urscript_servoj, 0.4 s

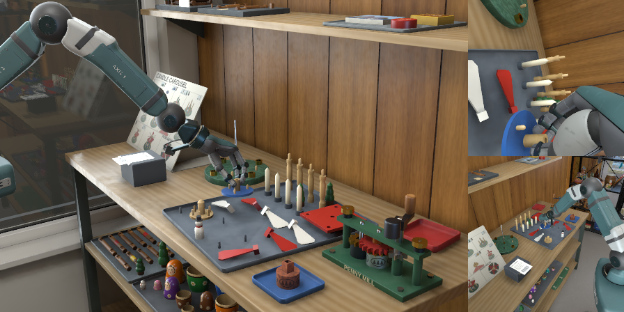R joints 46 42 97 -10 -46, 520 -494 110, -6 -55 -83, 98 -19 5, 8, tips 14 35 125, 24 58 126, 7 58 125. Torso joints 637. Base. Camera -562 -1385 637, 73 61 -31, 63 -78 -3
servoj([0.8014, 0.7313, 1.6926, -0.1695, -0.7944])
rq_move(234)
set_thumb([0.014, 0.035, 0.125])
set_index([0.024, 0.058, 0.126])
set_middle([0.007, 0.058, 0.125])
set_torso([0.637])
set_base([0.000, 0.000, 0.0000])

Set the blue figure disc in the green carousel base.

servoj([0.6435, 0.6861, 1.5958, 0.0007, -0.7493])
rq_move(255)
set_thumb([0.017, 0.046, 0.122])
set_index([0.022, 0.050, 0.124])
set_middle([0.006, 0.055, 0.124])
set_base([0.000, 0.000, -0.0001])
